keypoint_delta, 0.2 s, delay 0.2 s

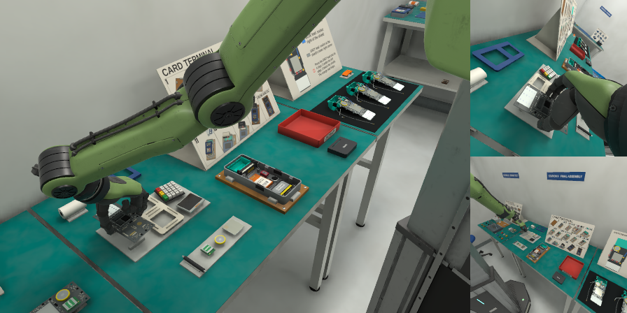R -236 558 569, -2 100 0, 57 2 82, 55, tips 15 12 125, 23 82 125, 6 82 125, -10 43 56. Base. Camera 1443, 0 57 82, 100 0 0

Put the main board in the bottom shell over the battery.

R535504514505497495461503485t501514498i499491499m500493498r500500500 B500500500
